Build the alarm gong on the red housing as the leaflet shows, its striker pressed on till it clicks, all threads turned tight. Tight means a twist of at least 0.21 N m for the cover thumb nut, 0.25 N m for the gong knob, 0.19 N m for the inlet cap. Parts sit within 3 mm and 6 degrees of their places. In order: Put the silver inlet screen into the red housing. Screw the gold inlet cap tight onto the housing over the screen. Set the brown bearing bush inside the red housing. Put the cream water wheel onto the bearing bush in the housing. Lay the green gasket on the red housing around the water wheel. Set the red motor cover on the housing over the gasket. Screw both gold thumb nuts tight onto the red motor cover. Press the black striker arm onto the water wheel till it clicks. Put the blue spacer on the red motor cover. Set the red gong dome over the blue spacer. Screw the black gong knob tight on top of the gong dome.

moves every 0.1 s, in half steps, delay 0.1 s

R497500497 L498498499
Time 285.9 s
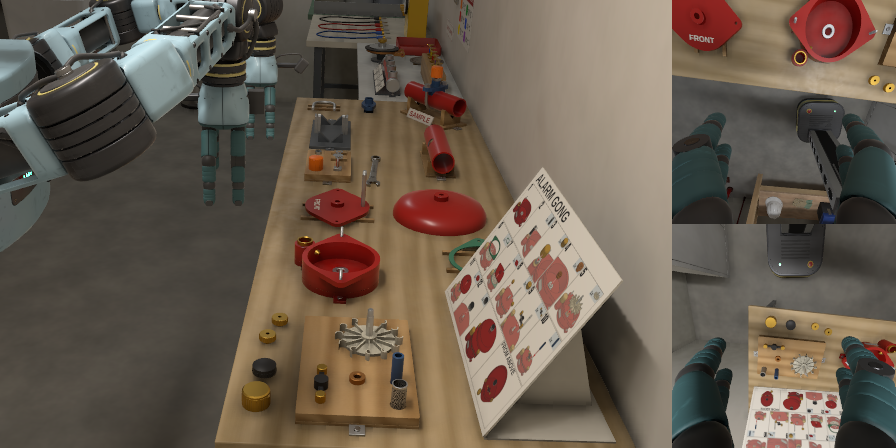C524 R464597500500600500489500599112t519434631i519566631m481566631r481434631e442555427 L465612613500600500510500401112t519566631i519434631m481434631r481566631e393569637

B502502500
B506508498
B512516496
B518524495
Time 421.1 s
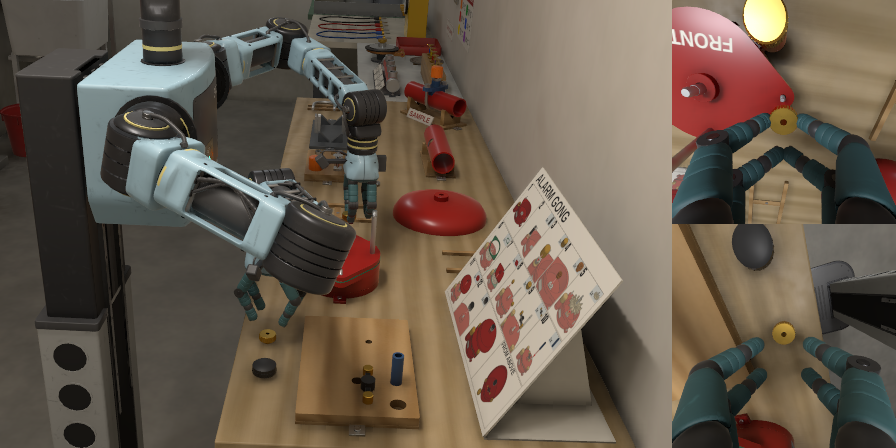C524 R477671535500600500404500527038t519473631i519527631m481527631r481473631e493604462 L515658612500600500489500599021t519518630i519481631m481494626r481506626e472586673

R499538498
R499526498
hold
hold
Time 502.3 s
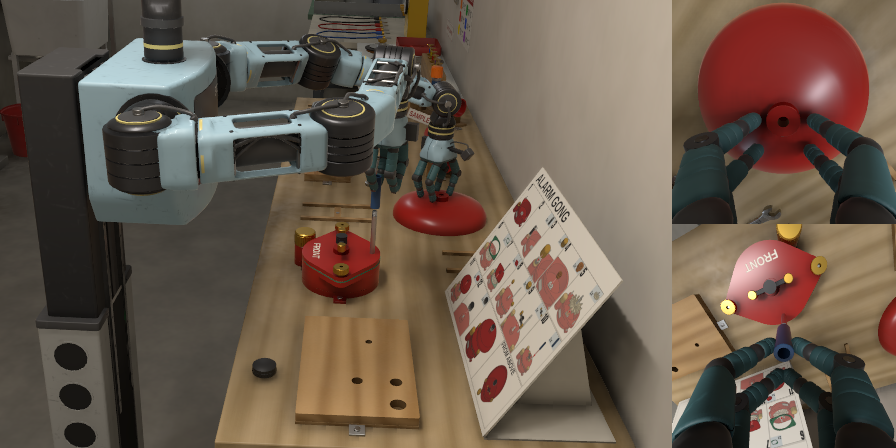C524 R526631586500600501539499592011t518486630i519513631m481505630r481494630e502585513 L562669673500600500429500430045t519530631i519470631m481470631r481530631e489592660

R497508497
R497506497
R498506499
R498506499
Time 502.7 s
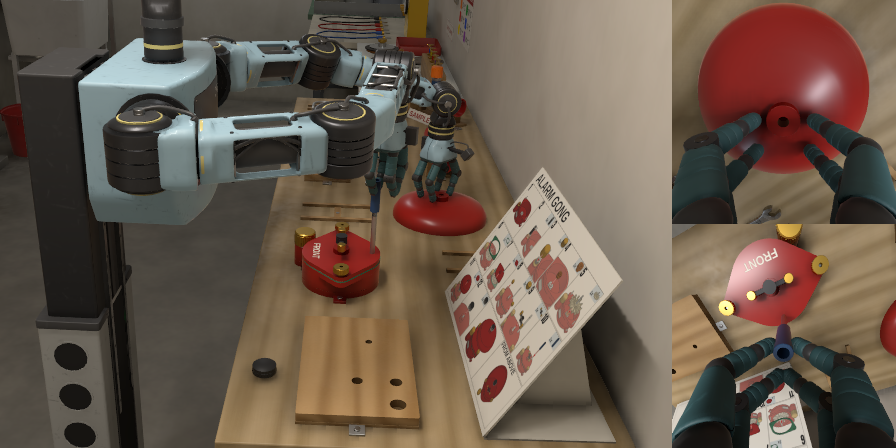C524 R526633586500600501539499592011t518486630i519513630m481505630r481494630e502586513 L562669673500600500429500430045t519530631i519470631m481470631r481530631e489592660

R498506499
hold
hold
hold
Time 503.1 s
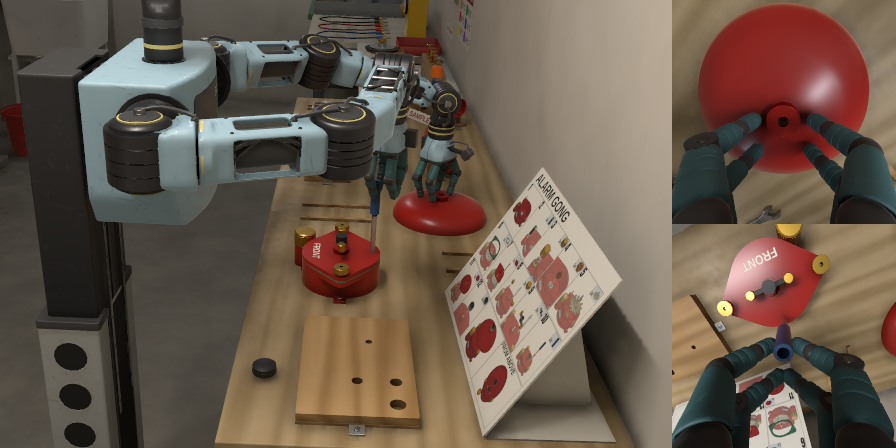C524 R526634586500600501539499592011t518486630i519513630m481505630r481494630e502587513 L562669673500600500429500430045t519530631i519470631m481470631r481530631e489592660

hold
R497520497
R497544497
R497566497
R497574497
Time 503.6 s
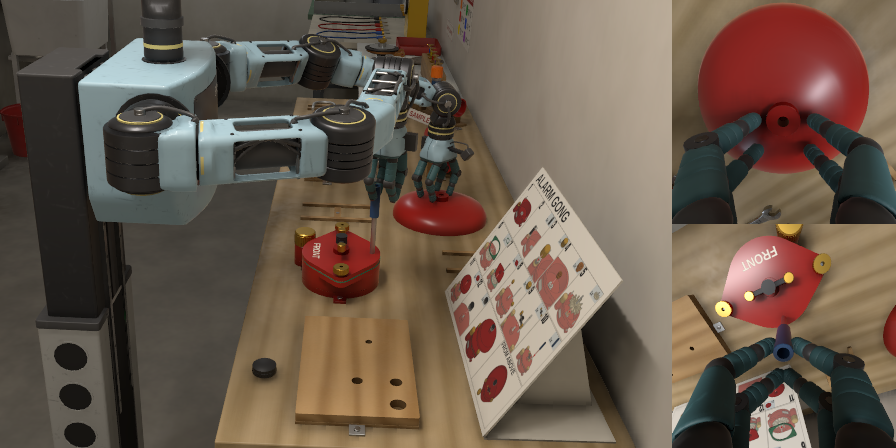C524 R526637586500600501539499592011t518486630i519513630m481505630r481494630e502588513 L562669673500600500429500430045t519530631i519470631m481470631r481530631e489592660

R497572497
R497566497e497528505
R497556497e498522507
R497546497e498518507
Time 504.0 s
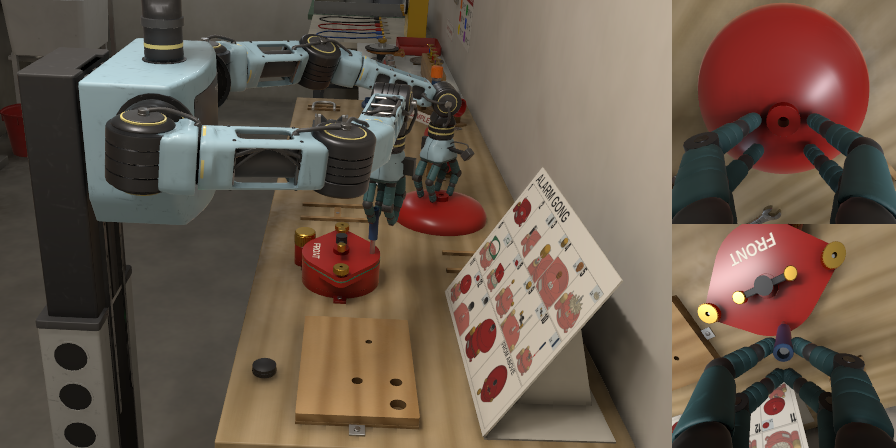C524 R526649586500600501539499592011t518486630i519513631m481505630r481494630e502594512 L562669673500600500429500430045t519530631i519470631m481470631r481530631e489592660

R497528497e499512502
hold
hold
hold
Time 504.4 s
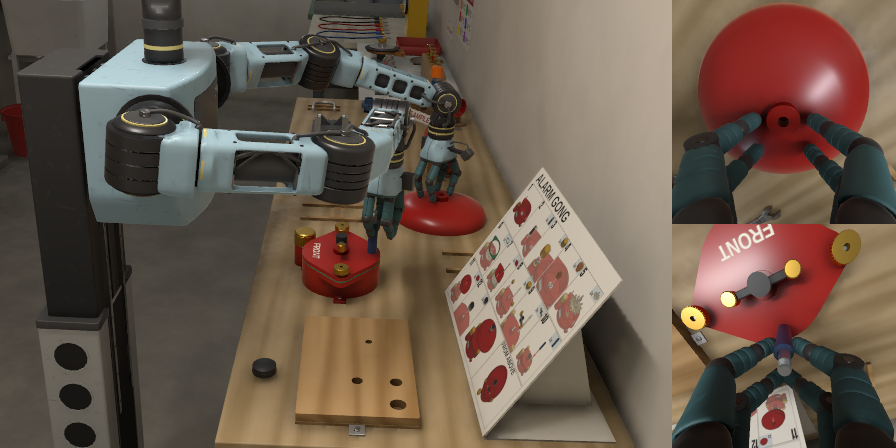C524 R526655586500600501539499592011t518486630i519513631m481505630r481494630e502596512 L562669673500600500429500430045t519530631i519470631m481470631r481530631e488592660

hold
Lt500488500i500512500m500512500r500488500
hold
Lt500488500i500513500m500512500r500488500
Lt500497499i500507498m500505498r500494498
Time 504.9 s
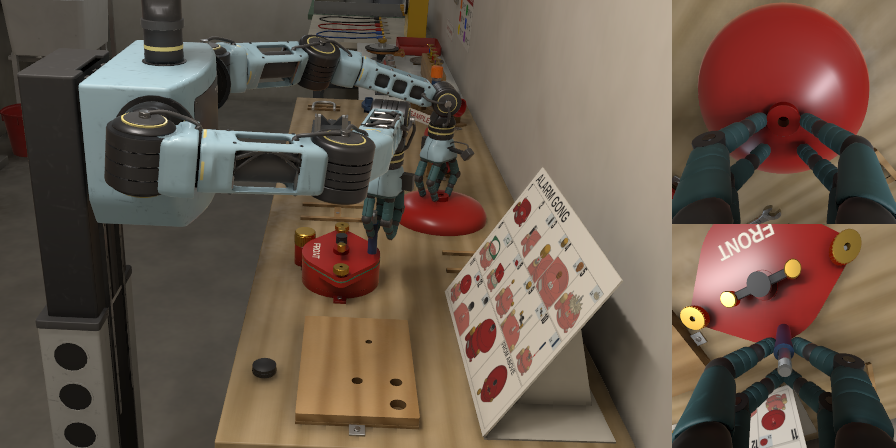C524 R526655586500600501539499592011t518486630i519513631m481505630r481494630e502596512 L562669673500600500429500430030t519522631i519476632m481479631r481521631e488592660

L497500497t500490495i500520492m500515493r500485493
L497504497t500482491i500531485m500524487r500476487
L497504497t500480492i500532485m500523488r500477488
L495504497t500478492i500533484m500516492r500484492
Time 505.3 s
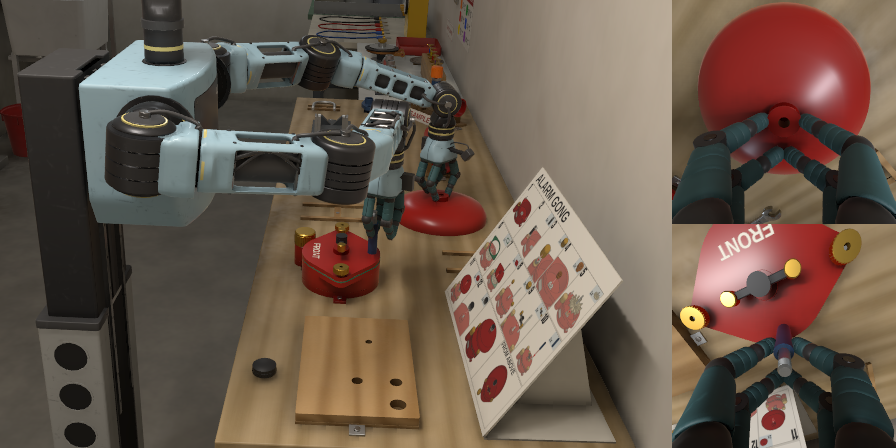C524 R526655586500600501539499592011t518486630i519513631m481505630r481494630e502596512 L562669673500600500429500430027t519521630i519478631m481494625r481506625e489593660

L495504497
hold
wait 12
R498500499t500506498i500488495m500490495r500510495 L495492497
Rt500499500i500499500m500499500r500499500 L494476495
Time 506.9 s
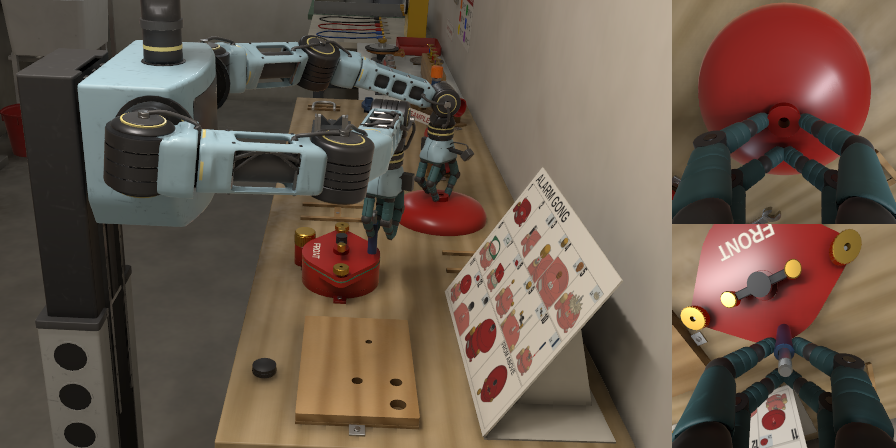C524 R526655586500600501539499592011t518487630i519514631m481505630r481494630e502596513 L562669673501600500429501430027t519521630i519478631m481494626r481505626e489593660

Rt500498500i500502500m500502500r500498500 L489456485
R497498497t500496500i500504500m500504500r500496500 L483434472
Rt500492500i500509500m500514500r500488500 L470420450
R494496495t500492500r500488500 L460410431
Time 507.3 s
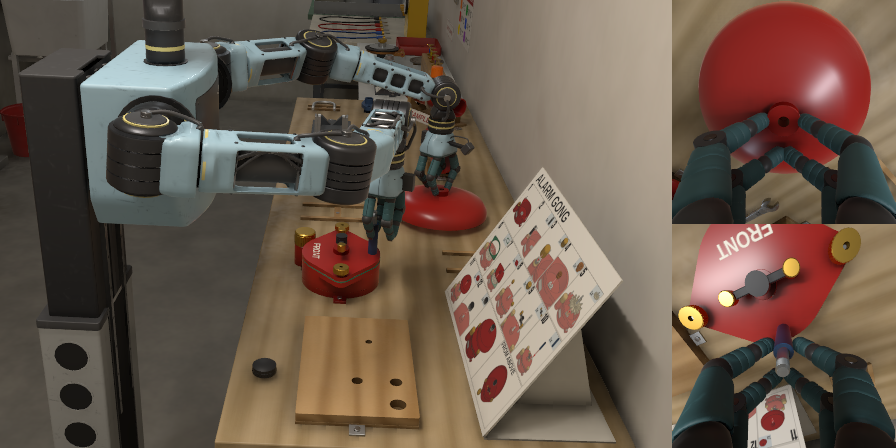C524 R526655586500600501539499592018t518483631i519517631m481508630r481491630e502596512 L561663671500600500429500430026t519521630i519478631m481494626r481505626e486590662

R497488497t500497500i500504500m500511500 L454410418
R497478497m500506500r500495500 L453410414
R497466497i500499500 L453412412
R497454497 L452412410e475466514
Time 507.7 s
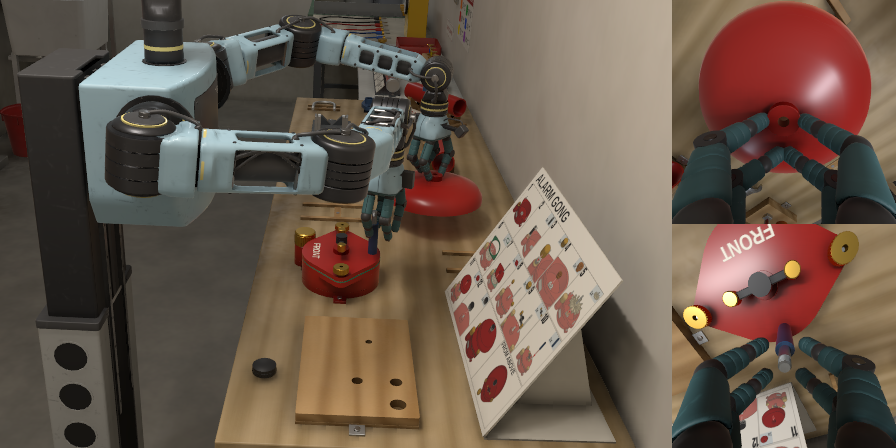C524 R526653586500600501539499592028t518478631i519522631m481521631r481480630e502596512 L554650659500600501429501430026t519521630i519478631m481494626r481505626e479583668

R497436497 L450412411
R493418490 L450412411
R483406465 L450414411
R471408431 L451418408
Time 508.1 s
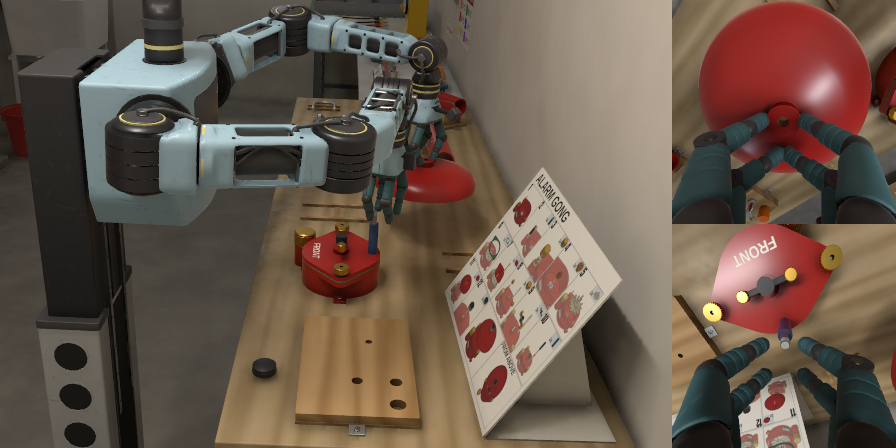C524 R525643586500600501539499592027t518478631i519522631m481521631r481479631e502591512 L547637645501600501429501430026t519521630i519478631m481494626r481505626e474578671

R458432396 L448428403
R447460368e508492368 L445442395
R441484353e499502358 L441460388
R437498348e487504353 L441476386
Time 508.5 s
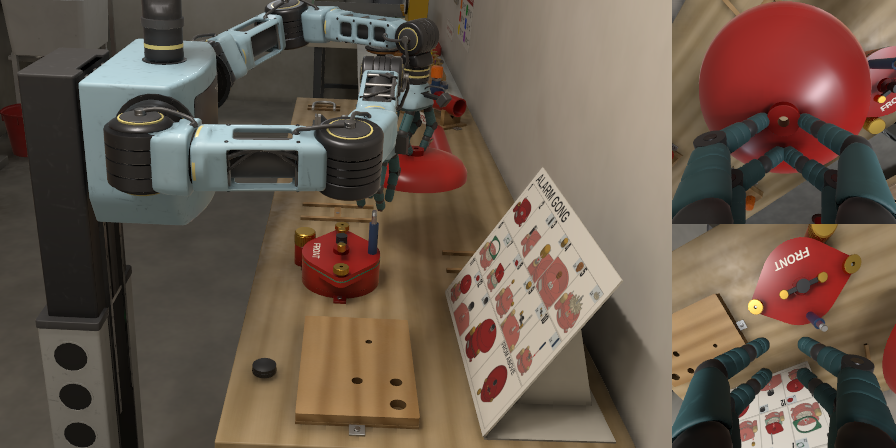C524 R519632570501600502539498592027t518478631i519521631m481521631r481479631e504588497 L539626630501600501429501430026t519521630i519478631m481494626r481505626e473575671

R438514350497500503500 L438490385
R439528353 L439496387e526480475
R441550359 L436498386e533478469
R442570365 L438500385e537476464
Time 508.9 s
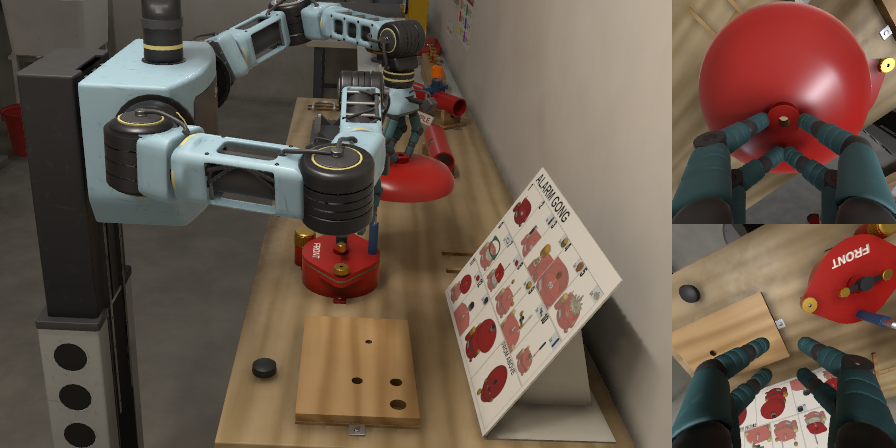C524 R510634547501600501539498592027t518478631i519521631m481522631r481479631e501589474 L529625612500600501429501430026t519521630i519478631m481494626r481505626e476572668

R445582373 L439506387e540480461
R450586382 L443516396e542484458
R455574401 L458536423e536498466
R465558425 L473556454e527508477
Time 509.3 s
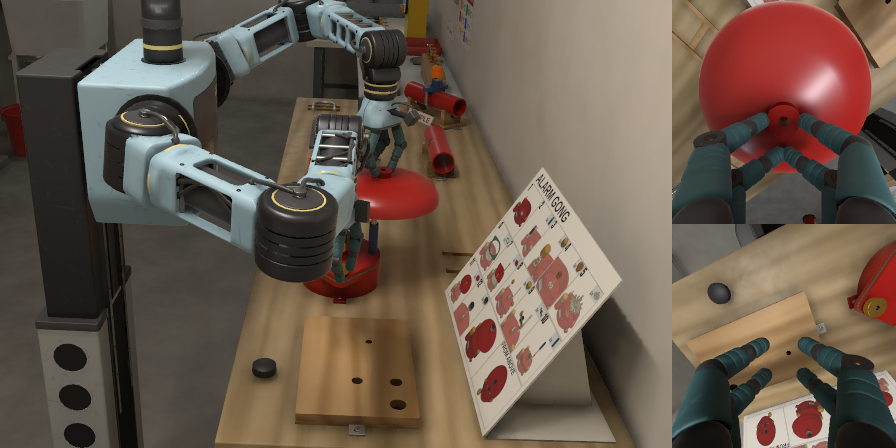C524 R502647527501600501539499592027t518478631i519521631m481522631r481479631e489595453 L520627595500600501429501430026t519521630i519478631m481494626r481505626e482568662

R478536454 L485564479
L494560493
R494506493 L496538499
hold
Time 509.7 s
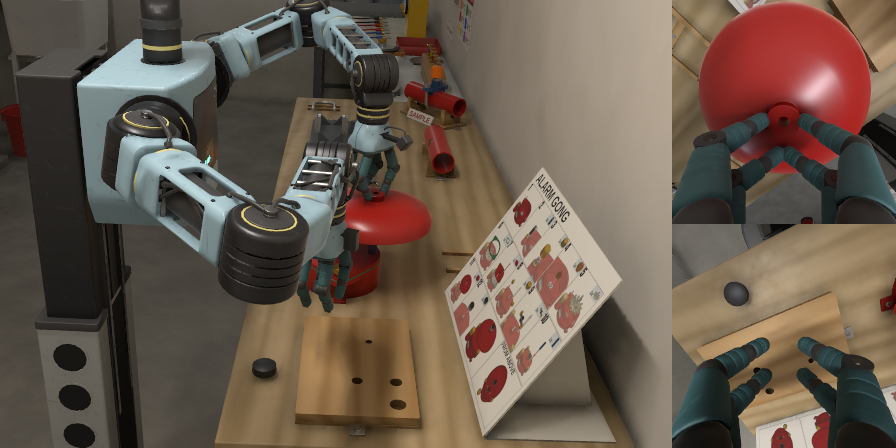C524 R499653519500600501539500592027t518478631i519521631m481522631r481479631e481597445 L518637591500600501429500430026t519521630i519478631m481494626r481505626e486570659

L496504501
hold
hold
hold
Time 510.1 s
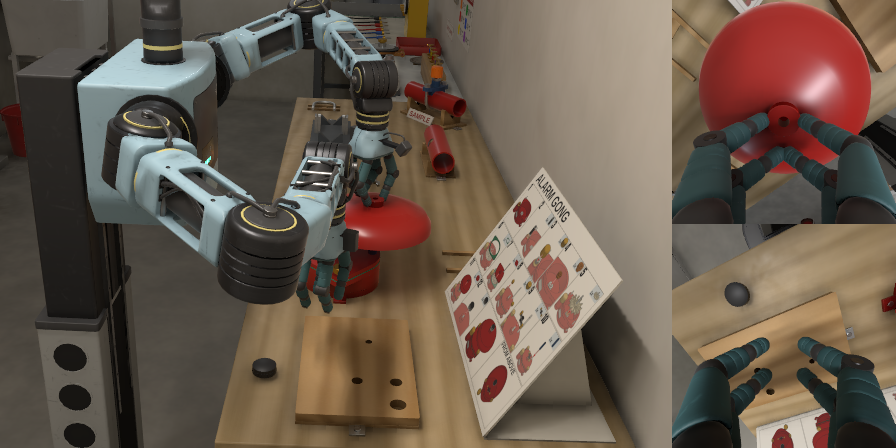C524 R498653519500600500539500592027t518478631i519521631m481522631r481479631e481597444 L518639591500600500429500430026t519521630i519478631m481494626r481505626e486571660

hold
hold
R499500502 L500496500
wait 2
L498496501
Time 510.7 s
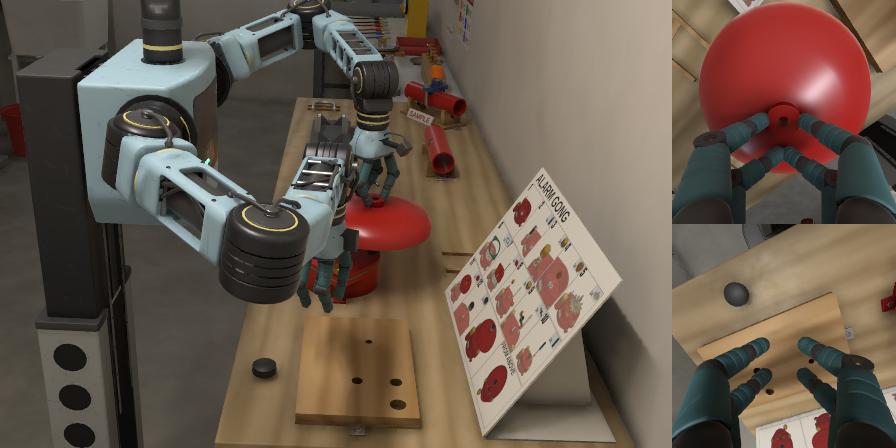C524 R498653519500600500539500592027t518478631i519521631m481522631r481479631e481597445 L518639591500600500429500430026t519521630i519478631m481494626r481505626e486571660

hold
hold
L498498501
L496502501499500498500
L496508501
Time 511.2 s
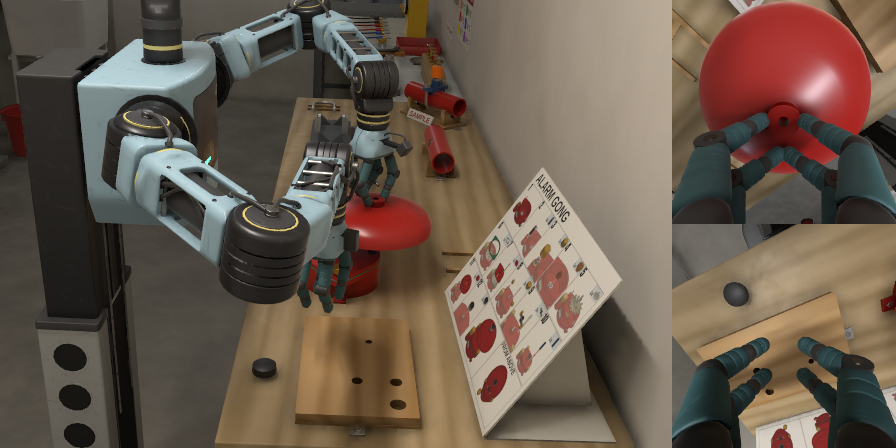C524 R499653519500600500539500592027t518478631i519521631m481522631r481479631e481597445 L518639591500600500429500430026t519521630i519478631m481494626r481505626e486571660

L496510501t500480492i501533483
L498510501499500498500
L498508501
L498506499
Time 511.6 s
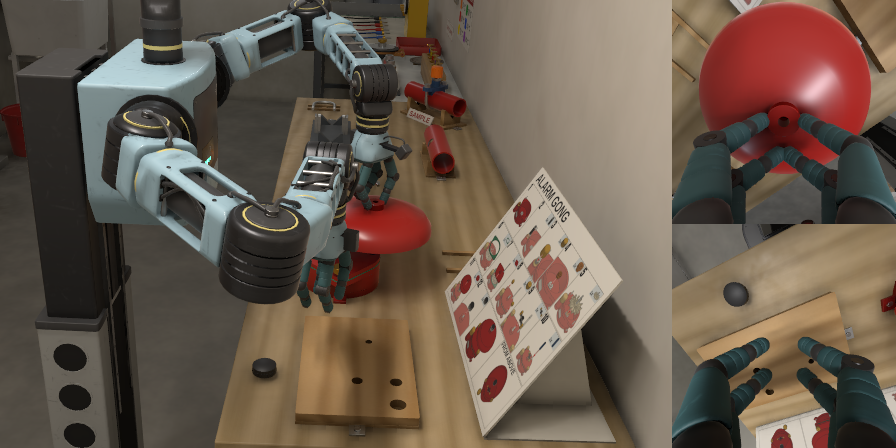C524 R499653519500600500539500592027t518478631i519521631m481522631r481479631e481597445 L518641591500600500429500430026t519521630i519478631m481494626r481505626e486572660

L498504499
L498504499
L498506501
L498510501
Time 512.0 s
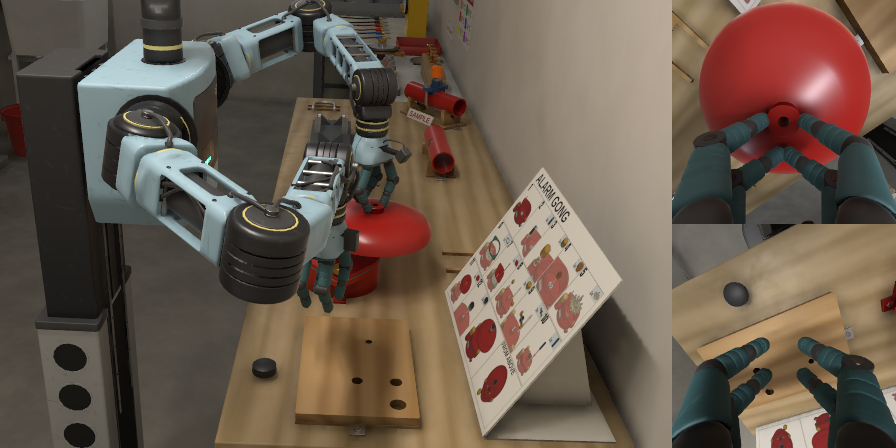C524 R499653519500600500539500592027t518478631i519521631m481522631r481479631e481597445 L518642591501600500429501430026t519521630i519478631m481494626r481505626e486573660

L496512501
L496512499
L496512499
L498510499
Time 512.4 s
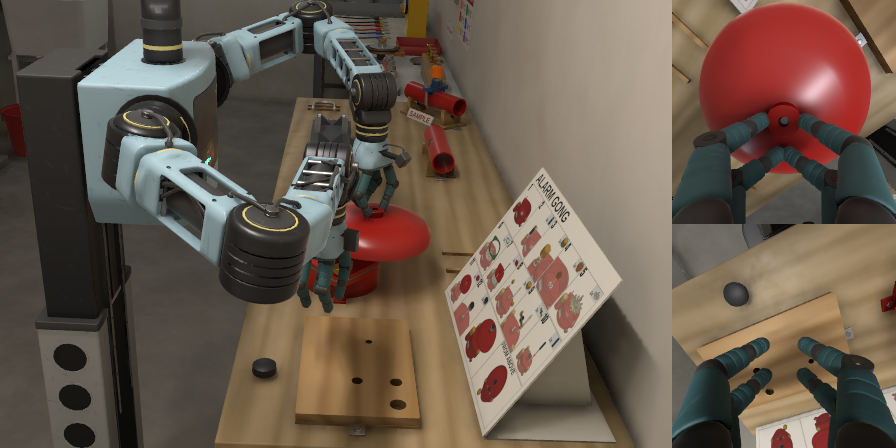C524 R499653519500600500539500592027t518478631i519521631m481522631r481479631e481597445 L518645591501600500429501430026t519521630i519478631m481494626r481505626e487574660

L498510501
L498510501
L498510501
L498506499
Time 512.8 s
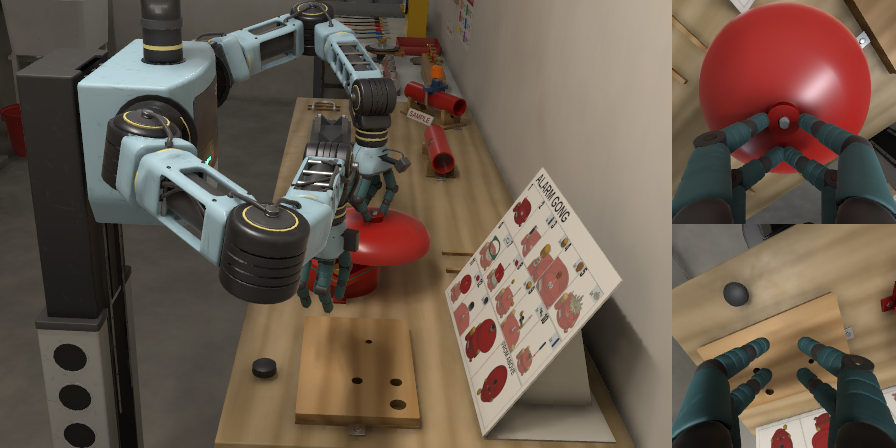C524 R499653519500600500539500592027t518478631i519521631m481522631r481479631e481597445 L518647591501600500429501430026t519521630i519478631m481494626r481505626e487575660

L498502499
L498496501
L498496501
hold
hold
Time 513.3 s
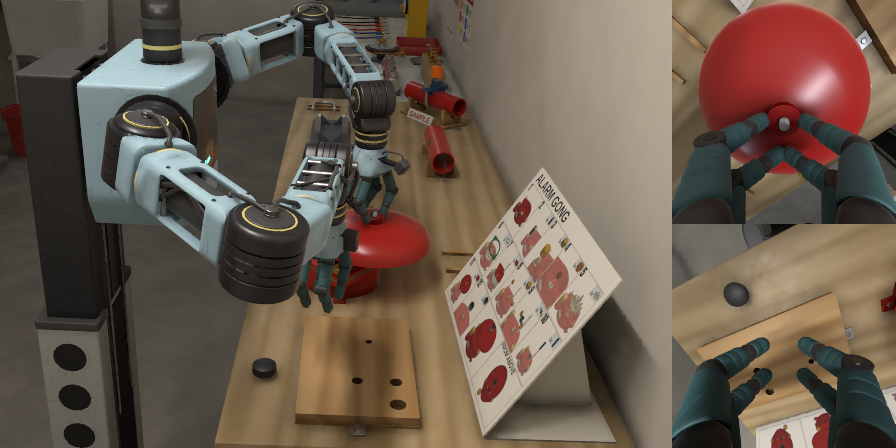C524 R498653519500600500539500592027t518478631i519521631m481522631r481479631e481597445 L518648591501600500429501430026t519521630i519478631m481494626r481505626e487575660

hold
hold
hold
hold
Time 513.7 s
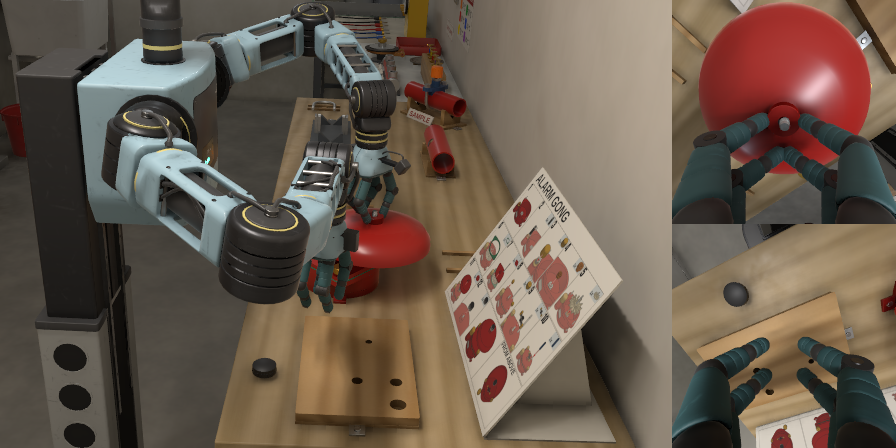C524 R499653519500600500539500592027t518478631i519521631m481522631r481479631e481597445 L518648591501600500429501430026t519521630i519478631m481494626r481505626e487575660

hold
hold
hold
hold
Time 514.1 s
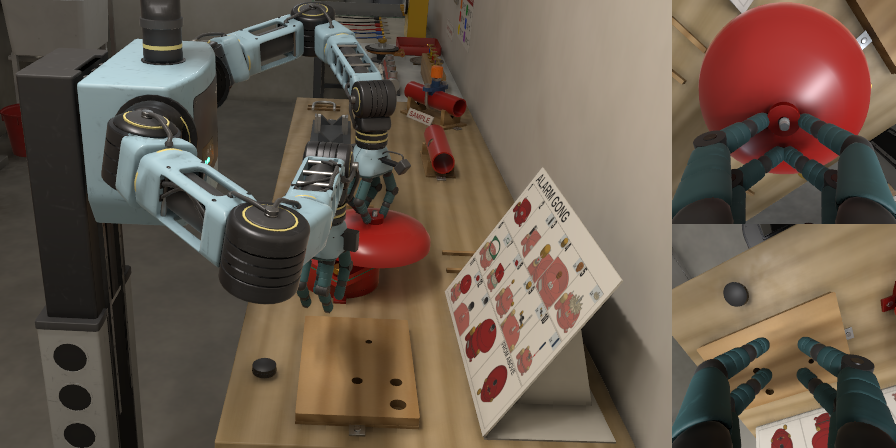C524 R499653519500600500539500592027t518478631i519521631m481522631r481479631e481597445 L518648591501600500429501430026t519521630i519478631m481494626r481505626e487575660

hold
R499508477500492500500t500494500i500507500m500507500r500493500 L498500499t500485495i501526489m500511494r500489494
R502520451500484500500t500489500i500511500m500511500r500488500 Lt500495498i500509497m500504498r500496498
R506534417500472500500 Lt500501500i500499500m500499500r500501500
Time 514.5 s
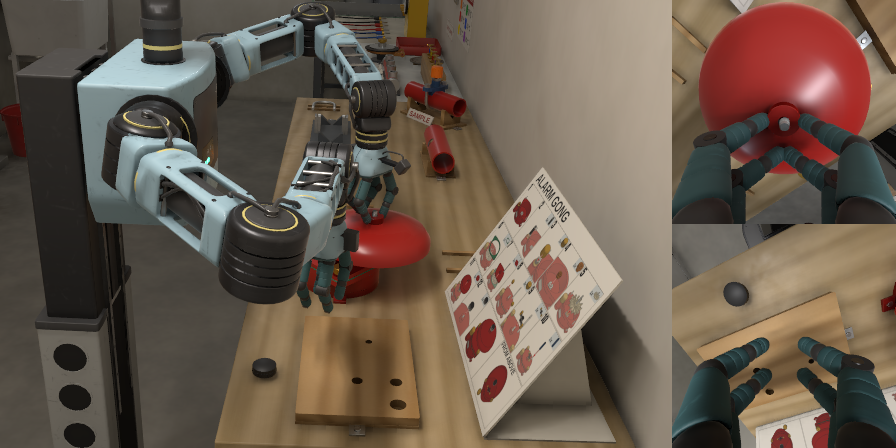C524 R499653519500600500538500592029t518477631i519523631m481523631r481478631e481597444 L518648591501600500429501430026t518521630i519478631m481494626r481505626e487575659

R509544391500462500500 Lt500503500i500497500m500497500r500503500
R509550378500456500500 Lt500505500i500495500m500495500r500505500
R510552376499456498500 L498496501t500510500i500491500m500484503r500517503
R507544393498462499500 L498486501t500507501i500493500m500482504r500518504
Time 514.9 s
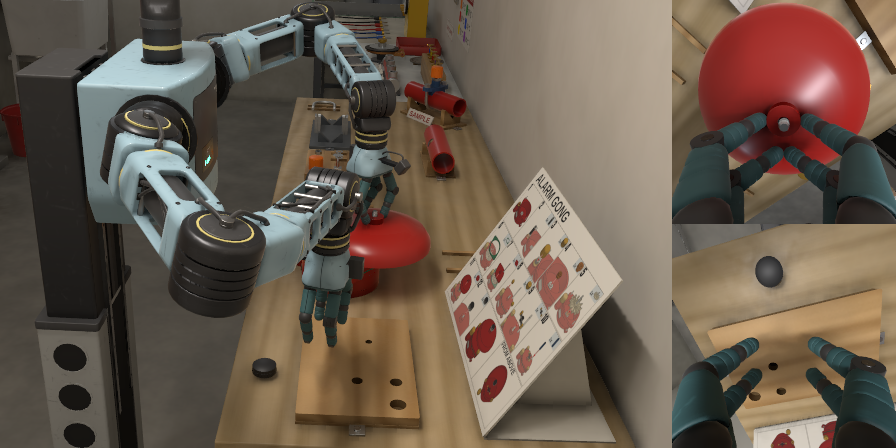C524 R500660504499600501521499598048t518468631i519532631m481532631r481468631e467596435 L518648591501600500429501430033t518524630i519475631m481491626r481508626e487575660

R504534417498472499500 L497472503t500503501i500497500m500484504r500516504
R501520449498482499500 L493450512m500490502r500510502
L490434528t500499500i500501500m500494501r500506501
L478436567
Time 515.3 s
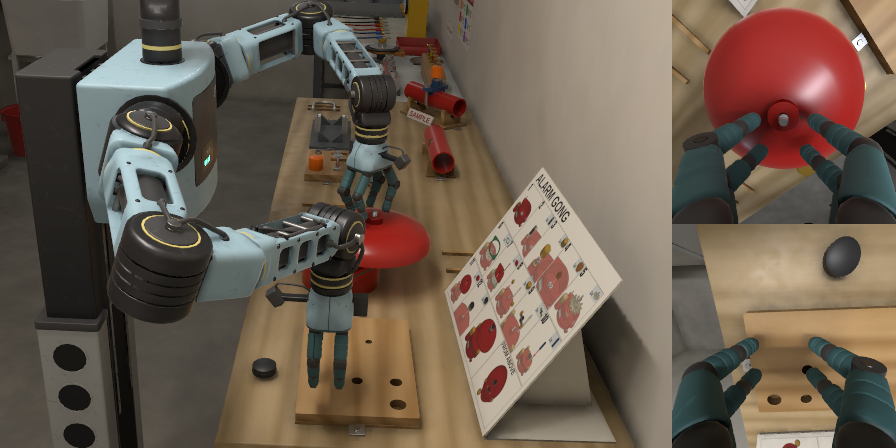C524 R501666489500600501503500600049t518467631i519532631m481532631r481467631e455595430 L518644591501600500429501430045t518531631i519469631m481474630r481526631e486574660

L468452608
L458472638
L452488652501500502500r500501500
L451504657
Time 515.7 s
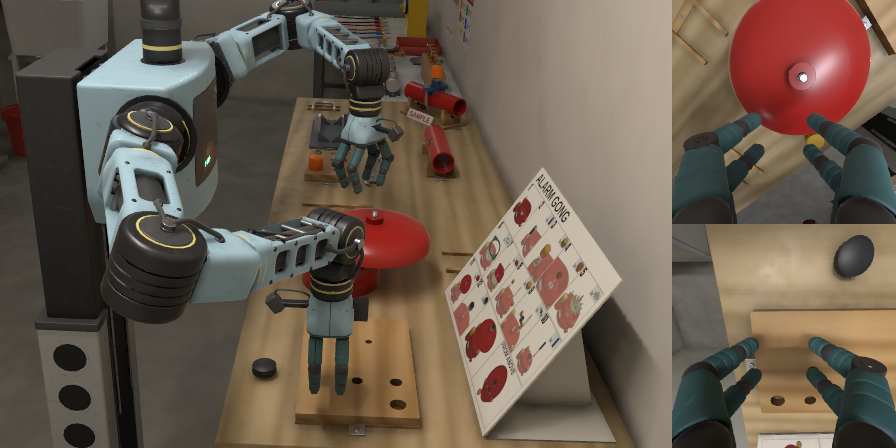C524 R501667487500600500501500600049t518467631i519532631m481532631r481467631e454595430 L515635605502600499429501430044t518530631i519470631m481471631r481529631e474575671

L453518654
L453538650
L454556644
L456572637e376558506
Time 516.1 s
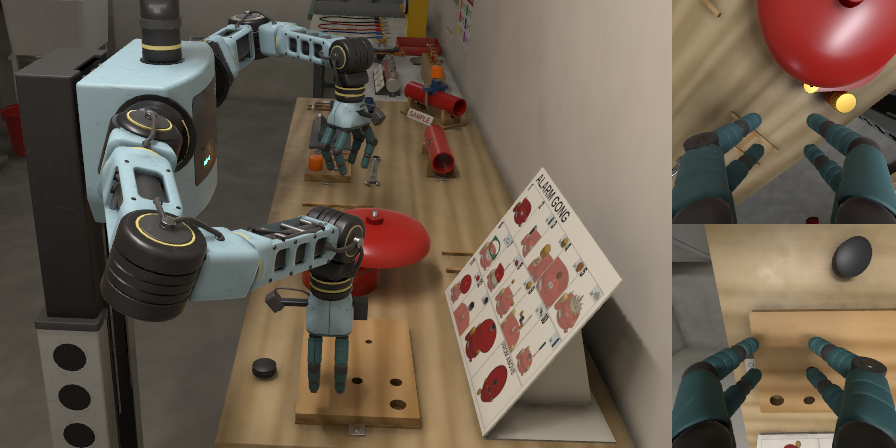C524 R501667488500600500501500600049t518467631i519532631m481532631r481467631e454595430 L508637630501600499429500430044t518530631i519470631m481471631r481530631e450586681

L459578627e393550497
L463570607503500503500e416542492
L471556584
L482534551
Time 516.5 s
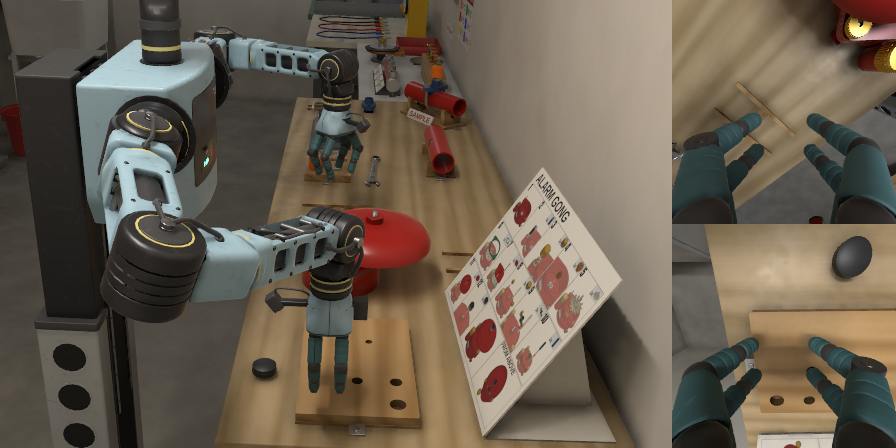C524 R501666488500600500501500600049t518467631i519532631m481532631r481467631e454595430 L502649650500600499429499430044t518530631i519470631m481471631r481530631e431594682

hold
R499500498
hold
hold
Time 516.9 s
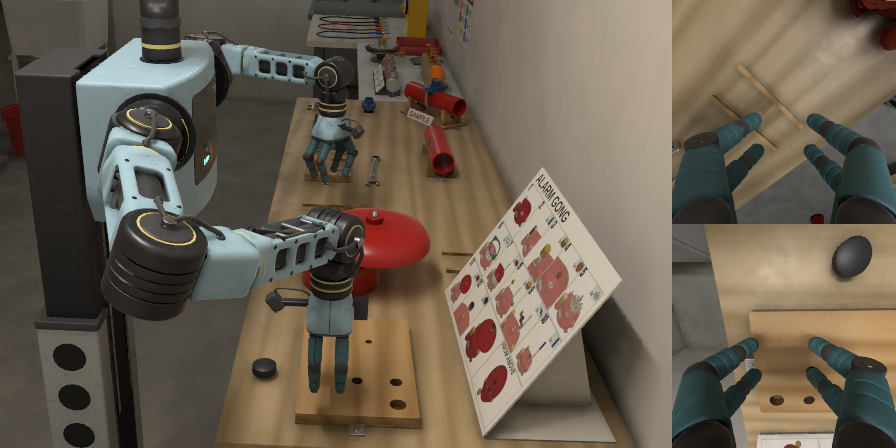C524 R501667488500600500501500600049t518467631i519532631m481532631r481467631e454594430 L500653657500600500429499430044t518530631i519470631m481471631r481530631e427596681

hold
B497503500
B488511500
B475521501
L490500507 B465530501
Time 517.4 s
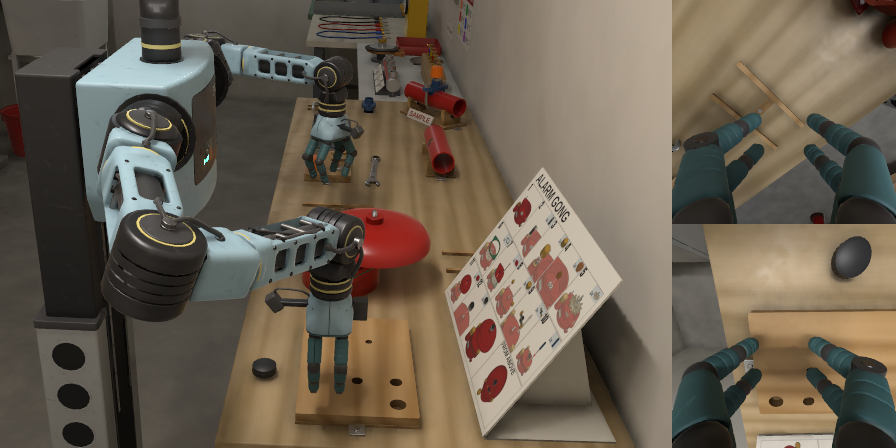C524 R501667489500600500501500600049t518467631i519532631m481532631r481467631e453594432 L499653658499600500429500430044t518530631i519470631m481471631r481530631e425596683

B461533501
B464531501
B473523501
B486512501
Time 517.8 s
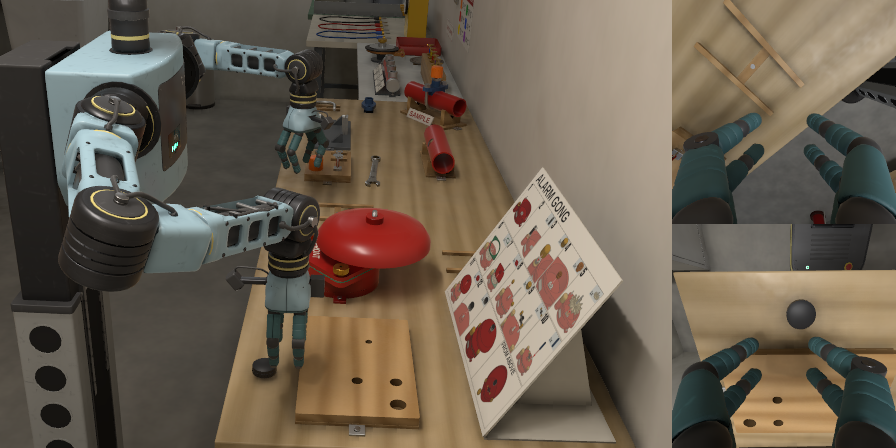C524 R484666504501600499501501600049t518467631i519532631m481532631r481467631e438594445 L481653673500600499429500430044t518530631i519470631m481471631r481530631e410597696

hold
hold
hold
hold
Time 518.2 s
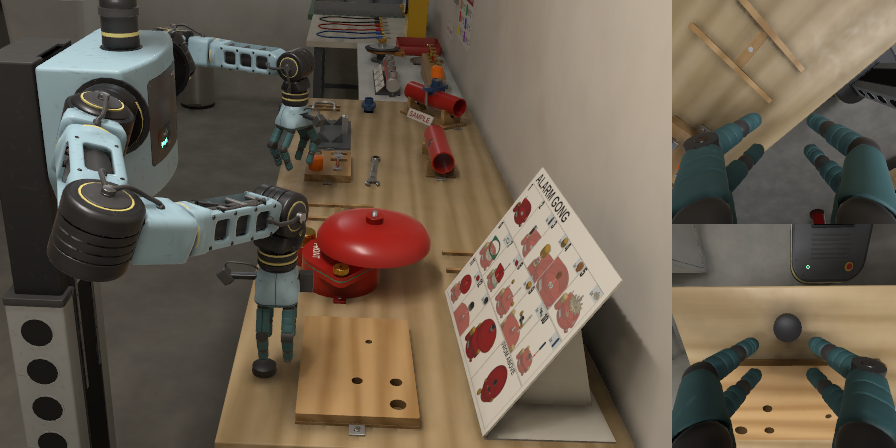C524 R482667505500600500501500600049t518467631i519532631m481532631r481467631e435594448 L479653674500600500429500430044t518530631i519470631m481471631r481530631e407596699

hold
hold
hold
hold
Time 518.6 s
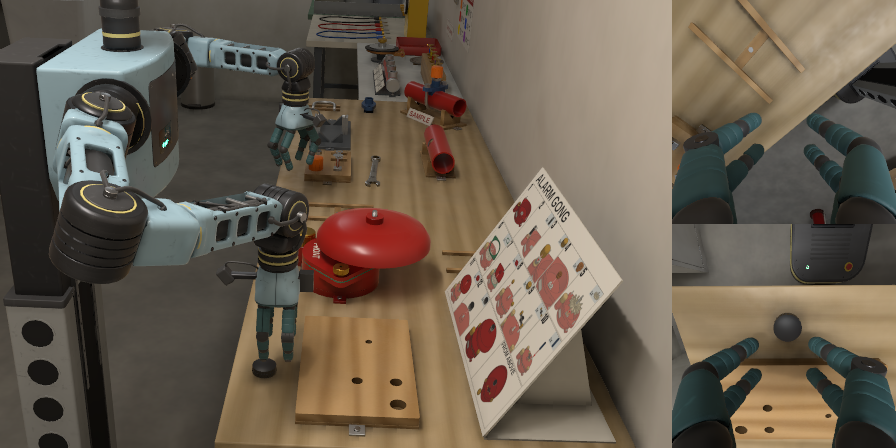C524 R482666506500600500501500600049t518467631i519532631m481532631r481467631e435594448 L479653675500600500429500430044t518530631i519470631m481471631r481530631e406596699

hold
hold
hold
hold
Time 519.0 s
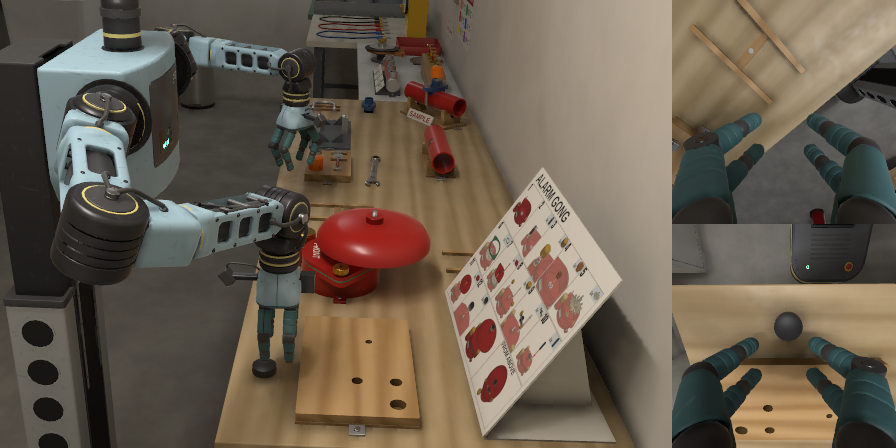C524 R482667506500600500501500600049t518467631i519532631m481532631r481467631e435594448 L479653675499600500429500430044t518530631i519470631m481471631r481530631e407596699

hold
R497516503
R495534506
R493552506
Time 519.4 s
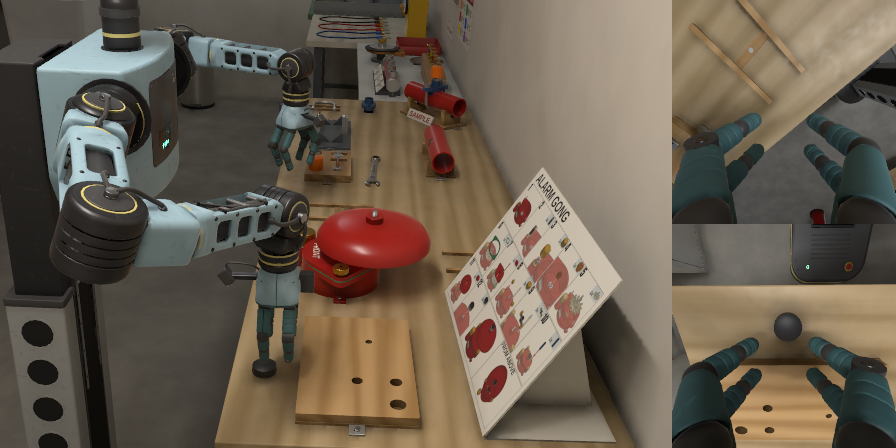C524 R482667506500600500501500600049t518467631i519532631m481532631r481467631e435595448 L479653675500600500429500430044t518530631i519470631m481471631r481530631e407596699

R493560506
R495554504
R496542501
R498524501
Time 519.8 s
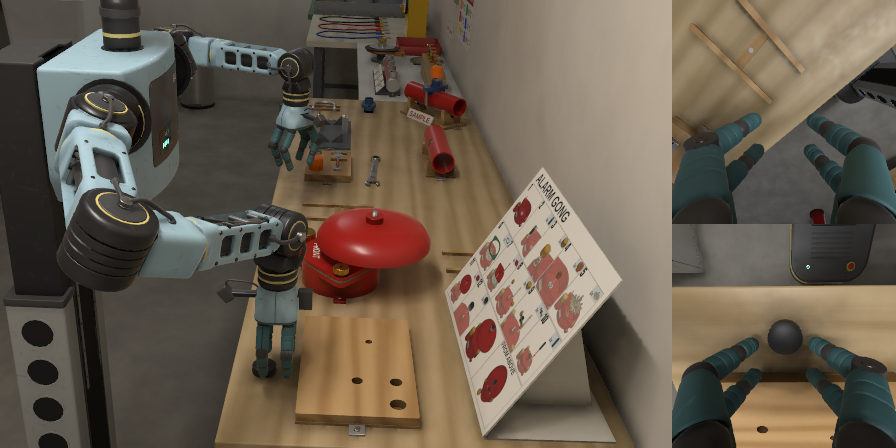C524 R481676507500600500501500600049t518467631i519532631m481532631r481467631e437598449 L479653675500600500429500430044t518530631i519470631m481471631r481530631e407596699

hold
hold
hold
R498500499
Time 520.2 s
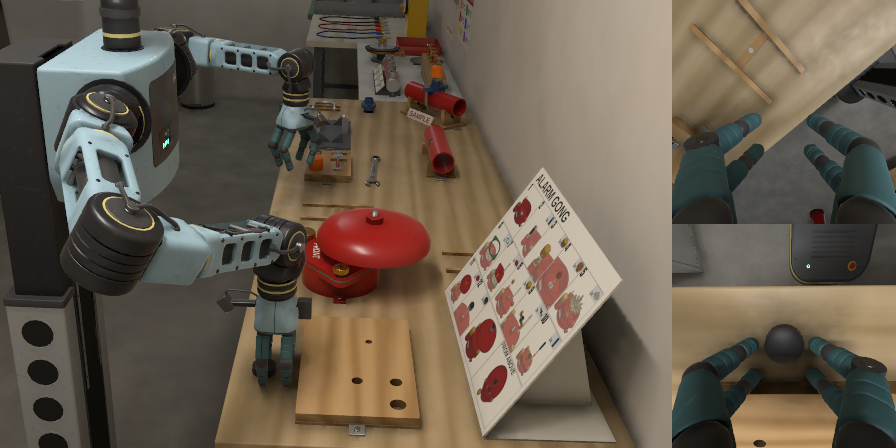C524 R481679507500600500501500600049t518467631i519532631m481532631r481467631e438599449 L479653675500600500429500430044t518530631i519470631m481471631r481530631e407596699

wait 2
Rt500506500i500494500m500494500r500505500
Rt500512500i500488500m500488500r500512500
Rt500512500i500488500
Rt500512500i500488500m500488500r500511500
Rt500501500i500497499m500499500r500502500
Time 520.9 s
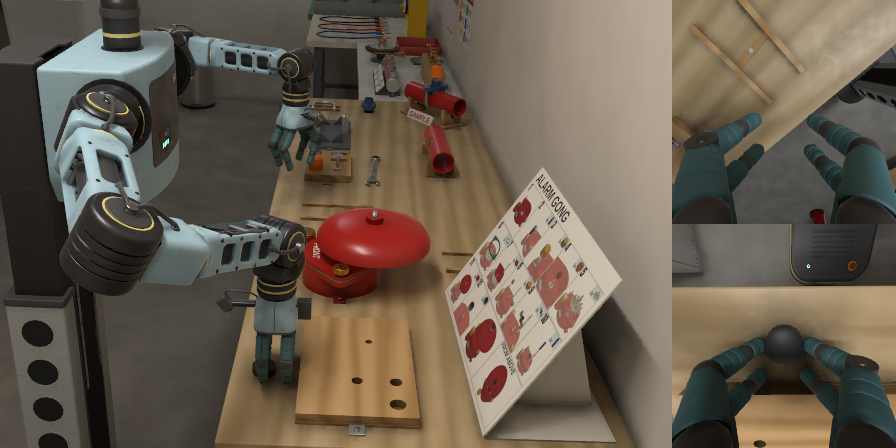C524 R481679507500600500501500600033t518476631i519525632m481523631r481476631e438599449 L479653675500600500429500430044t518530631i519470631m481471631r481530631e407596699

Rt500505498i500488496m500494498r500506498
Rt500511495i500479492m500487494r500513495
Rt500516494i500475490m500481492r500518492
R498498501m500486494r500514494
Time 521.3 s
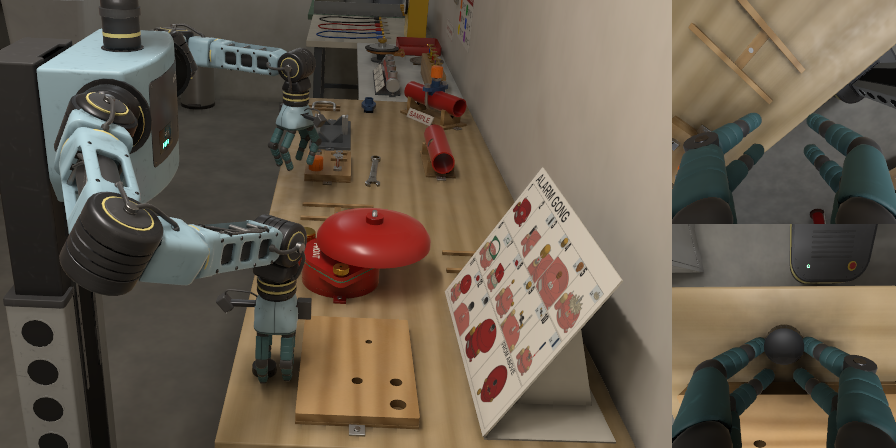C524 R481679507500600500501500600031t518476631i519524631m481515629r481484629e438599449 L479653675500600500429500430044t518530631i519470631m481471631r481530631e407596699

R498486501t500517495i500475491m500491497r500509497
R499470502500498500500r500505499
R506452519500484500500m500495498
R515438542500466500500
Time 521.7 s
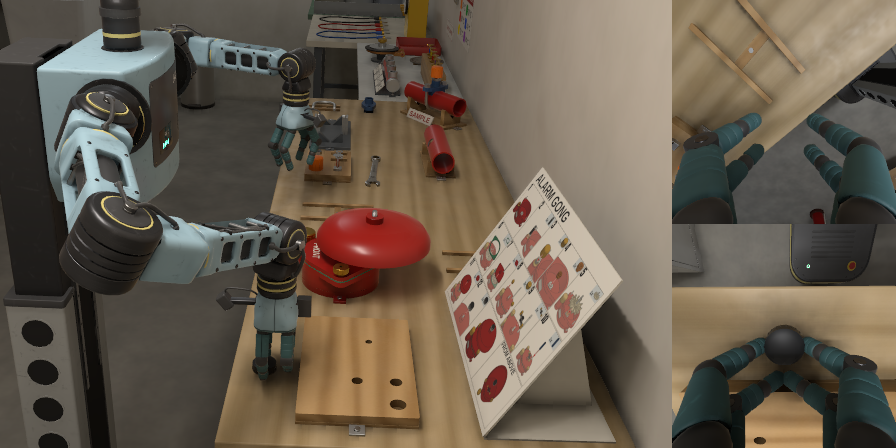C524 R481677507500600500501500600030t518477631i519524631m481506626r481493626e438598449 L479653675500600500429500430044t518530631i519470631m481471631r481530631e407596699

R528430577500440500500
R539424607500418500500
R547424628500402500500e624500573
R550424637500396500500e630492590
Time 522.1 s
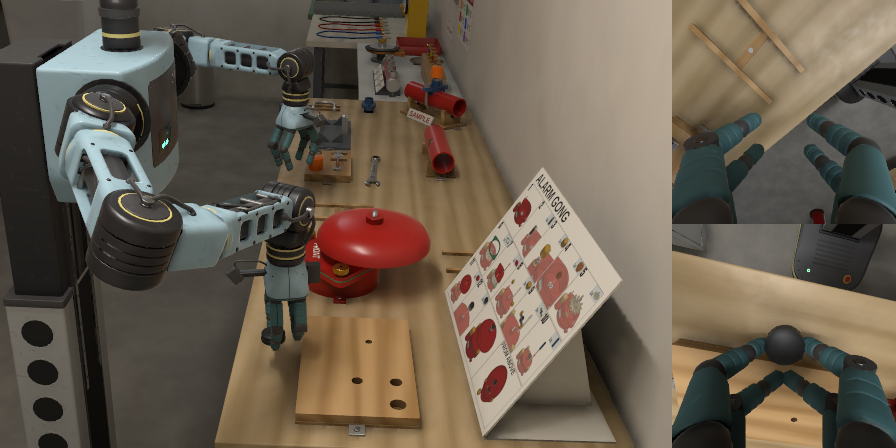C524 R485667517500600500474500597030t518478631i519524631m481506626r481493626e446598453 L479653675500600500429500430044t518530631i519470631m481471631r481530631e407596699

R550428639500392500500e622488601
R549432642500390500500e614482614
R550436644502390499500
R550438644502388499500
